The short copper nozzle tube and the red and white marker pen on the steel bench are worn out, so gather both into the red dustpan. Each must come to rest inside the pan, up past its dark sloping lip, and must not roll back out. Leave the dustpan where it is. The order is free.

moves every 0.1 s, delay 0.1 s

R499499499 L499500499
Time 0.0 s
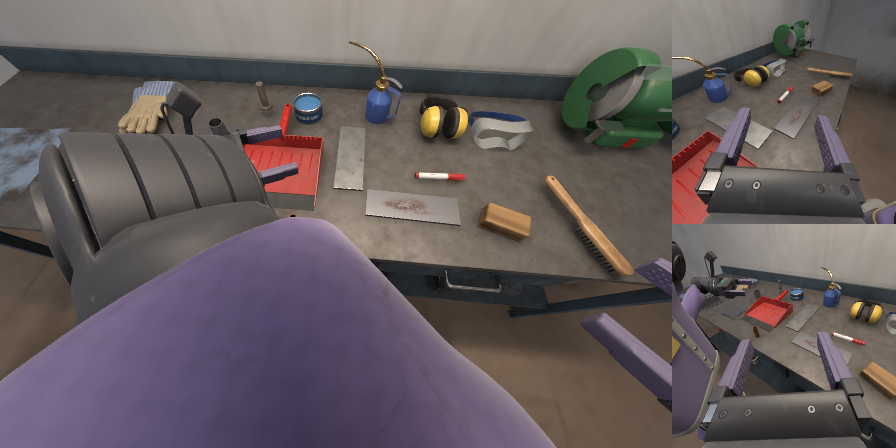C563 R558546258446512584584498554068e559580188 L482565315591509541540508409068e453582246

L498503498499500501500
L497508498498499503500
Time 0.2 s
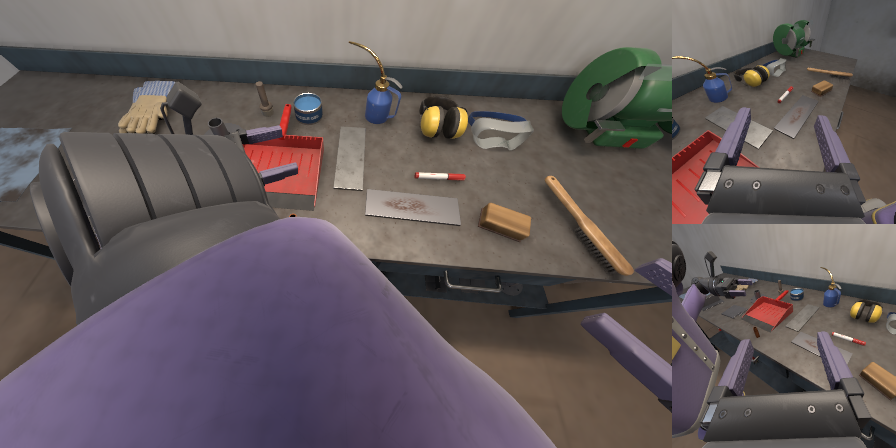C563 R558546258446512584584499554068e559580188 L482565315591509541540507409068e453582246

L495516497496498507500
L492524495494498510500
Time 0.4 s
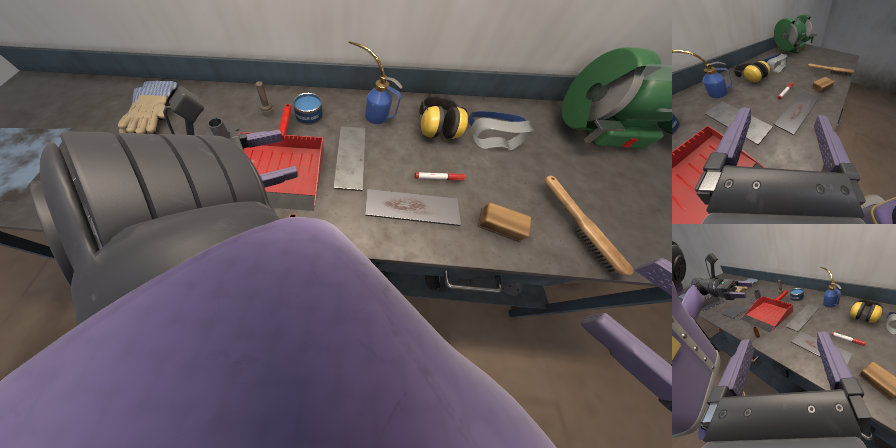C563 R558546258446512584584499554068e559580188 L481568314590513542541507409068e453582245

L490529493492497512500
L489532493491497514500
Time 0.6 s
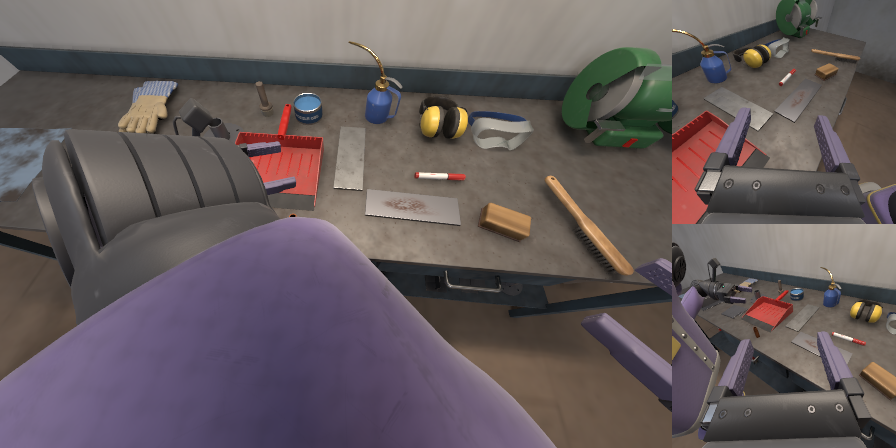C563 R558546258446512583584499554068e559580188 L480574313588522542542505410068e452581243

L489534493491497515500
L489534493491496514500
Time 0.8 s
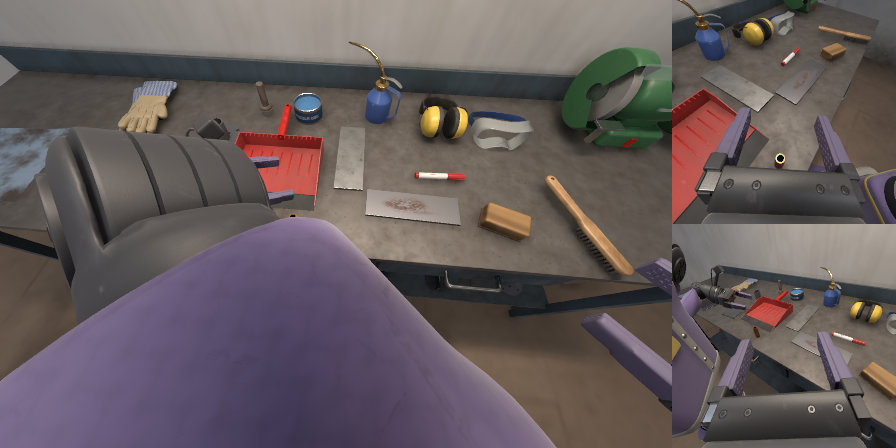C563 R558546258446512583584499554068e559580188 L477581312584535542544504410068e452579240

L489533492491496514500e503497493
L488533492490497515500e503498494
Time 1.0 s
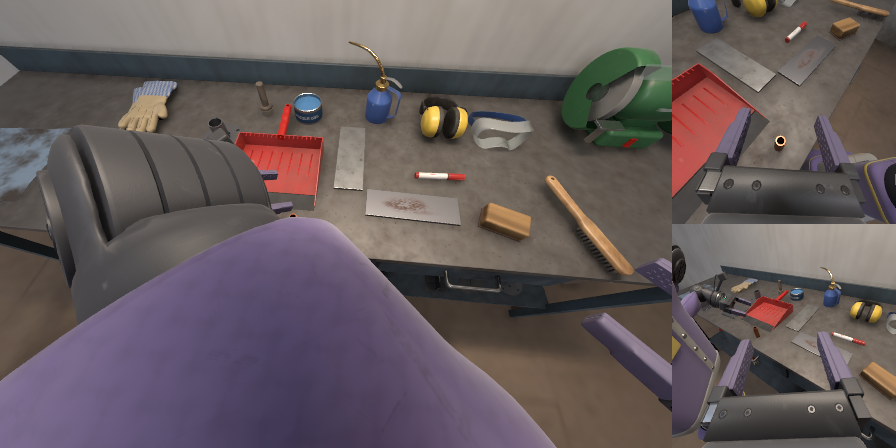C563 R558546258446512583584499554068e559580188 L475589310578546542547502412068e452578238

L490534493491497514500
L492536495492497513500
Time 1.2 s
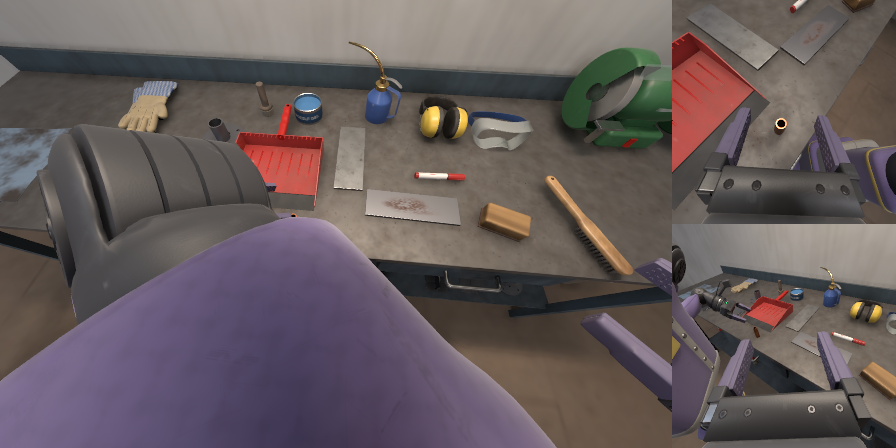C563 R558546258446512584584498554068e559580188 L473597309571557540548501413068e453578237

L496532497494498510500
L501524500497499505500
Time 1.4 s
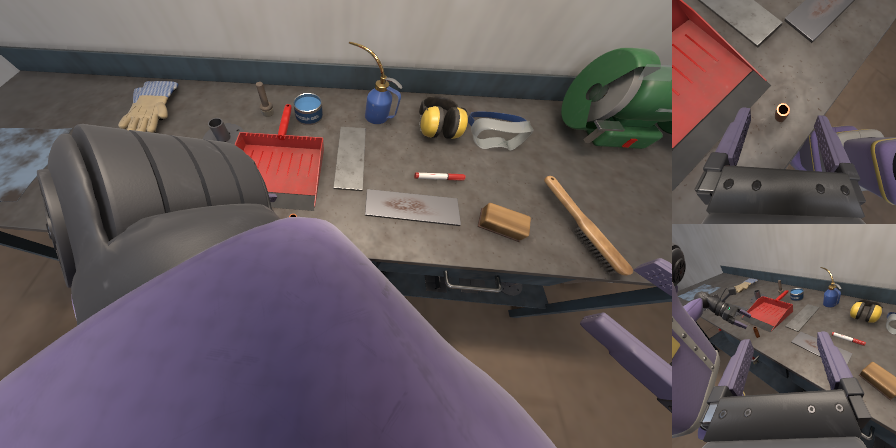C563 R558546258446512584584499554068e559580188 L472605308565566538550500414068e454578236

L502514501
L500505500
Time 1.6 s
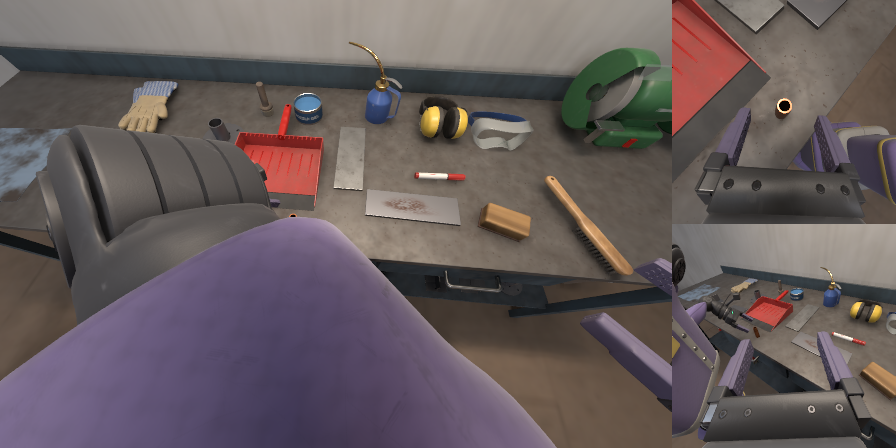C563 R558546258446512584584499554068e559580188 L472610308563568537551500414068e455579236

hold
hold
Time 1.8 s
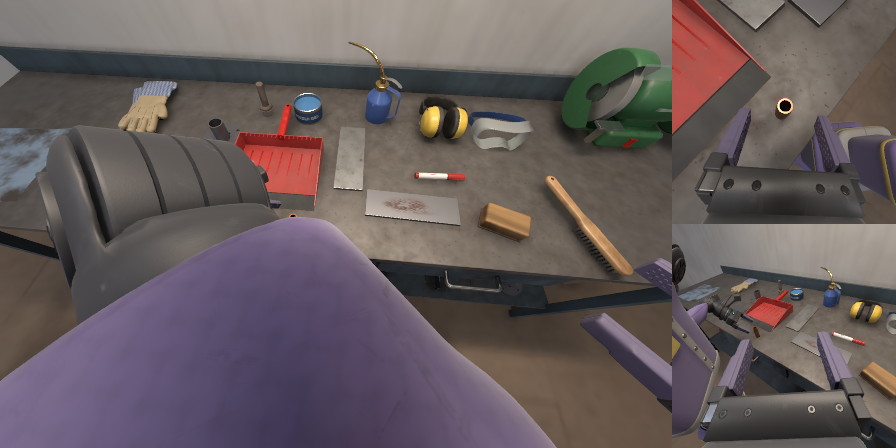C563 R558546258446512584584499554068e559580188 L472610308563568537551500414068e456579236

hold
hold
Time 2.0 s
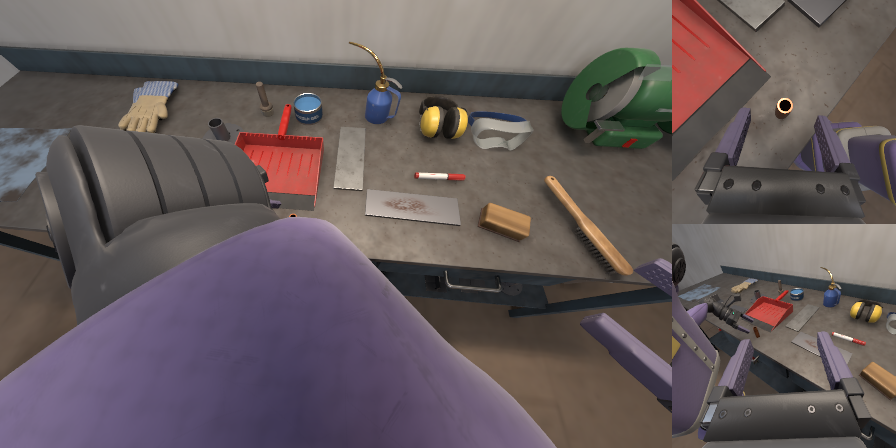C563 R558546258446512584584498554068e559580188 L472610308563568537551500414068e456579237

hold
hold
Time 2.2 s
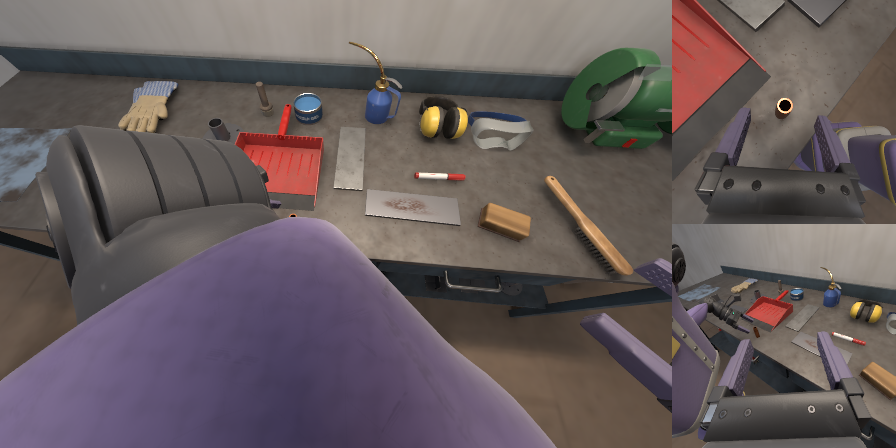C563 R558546258446512584584499554068e559580188 L472610308563568537551500414068e456579236

L498499500
hold
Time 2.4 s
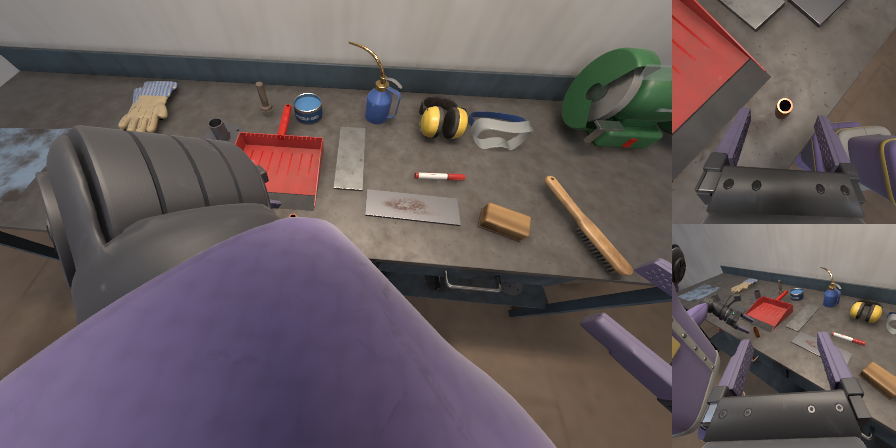C563 R558546258446512584584499554068e559580188 L472610308563568537551500414068e456579236

hold
L500501500
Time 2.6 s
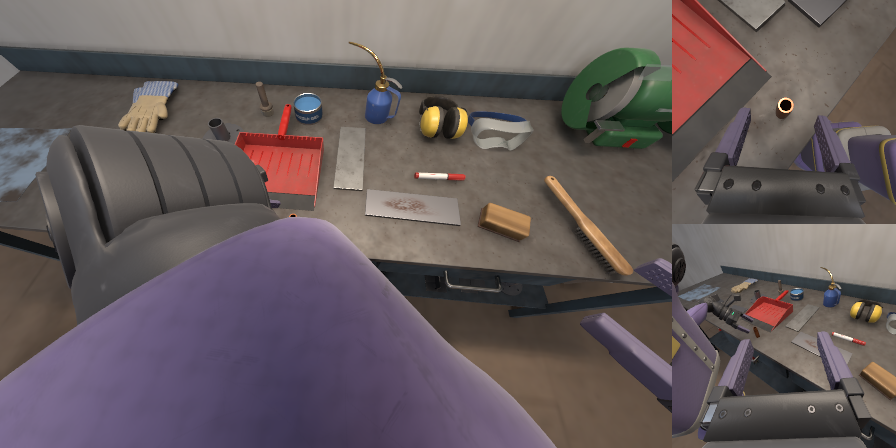C563 R558546258446512584584499554068e559580188 L472610308563568537551500414068e455579237

L504507501
L508514503e502503502
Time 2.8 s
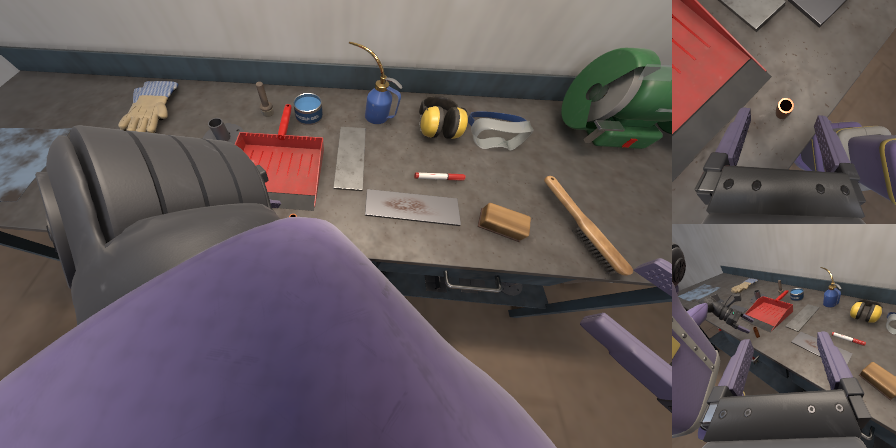C563 R558546258446512584584499554068e559580188 L473611309563568537551500414068e456579237

L510518504499499501500e499502503
L509518504
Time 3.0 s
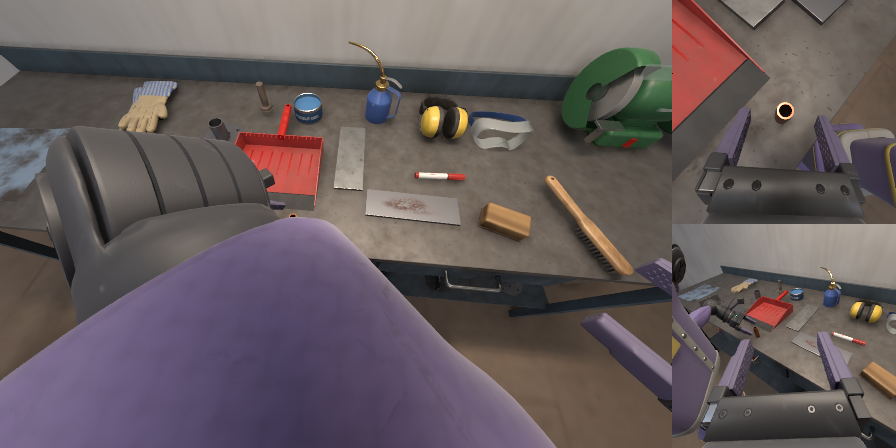C563 R558546258446512584584499554068e559580188 L475614310563568537551500414068e456579237

L507514504500500500500
L505510503
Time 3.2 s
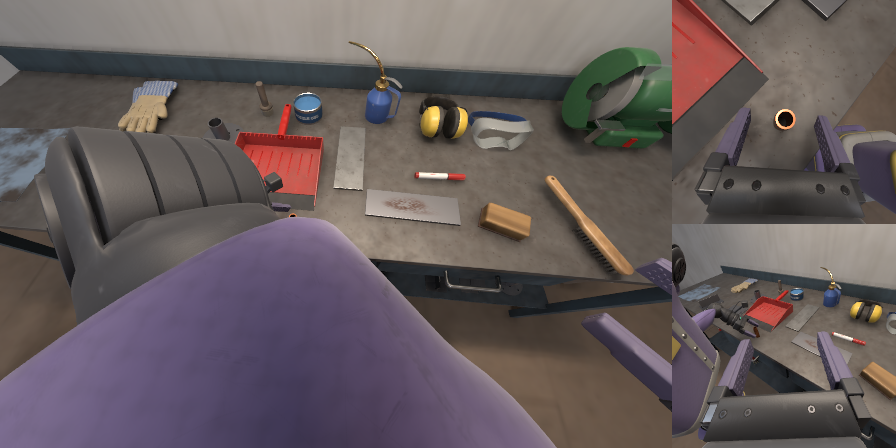C563 R558546258446512584584499554068e559580188 L477618311563569537551500414068e456580238

L502505501
hold
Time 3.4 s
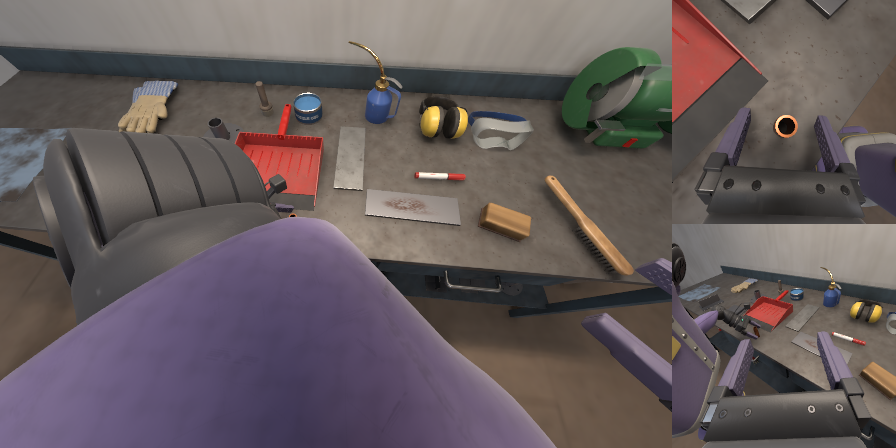C563 R558546258446512584584499554068e559580188 L478620311563568537551500414068e457581239

hold
L499500499500500500460
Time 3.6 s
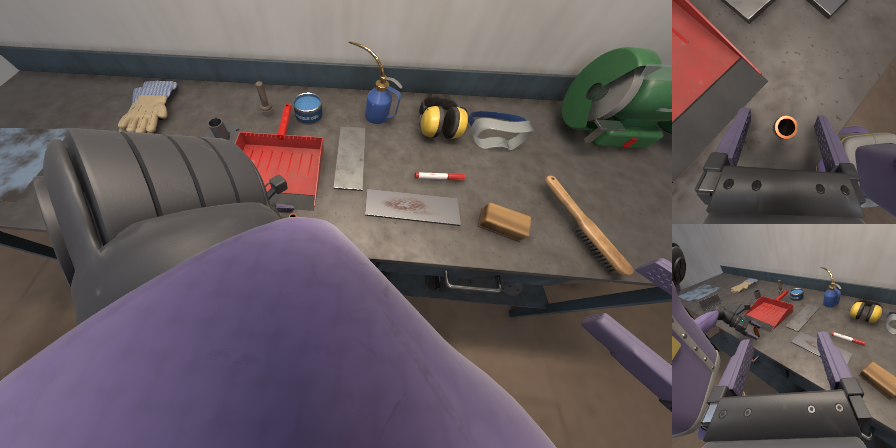C563 R558546258446512584584499554068e559580188 L478620311563568537551500414068e457581239

L499500499500500500460
L499500500500500500460
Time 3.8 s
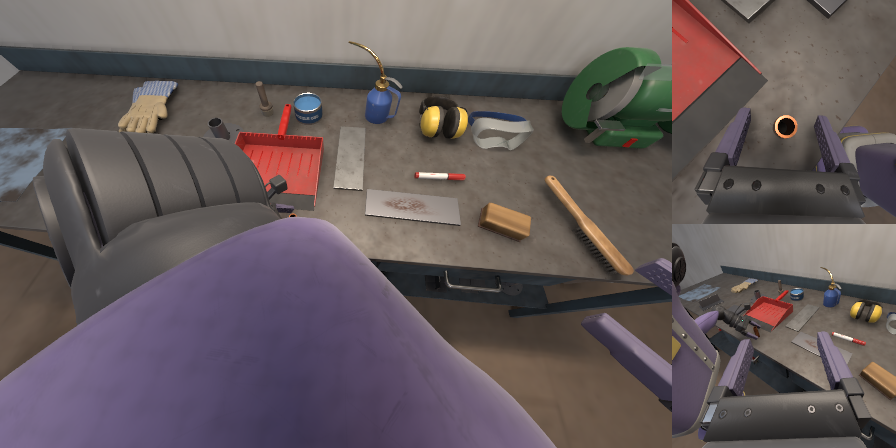C563 R558546258446512584584499554068e559580188 L478620311563569537551500414068e457581239

L499499500500500500460
L499499499500500500460
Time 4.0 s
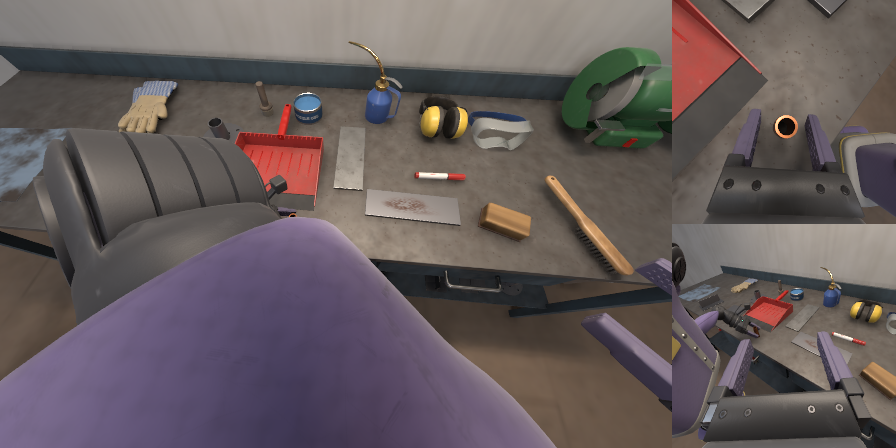C563 R558546258446512584584499554068e559580188 L478620311563569537551500414040e457581239

L499500499500500500468
hold
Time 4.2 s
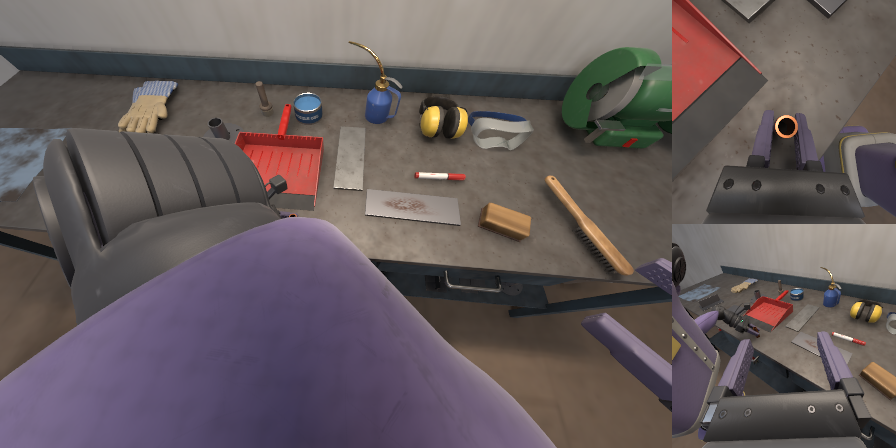C563 R558546258446512584584499554068e559580188 L478620311563569537551500414021e457581239

hold
hold
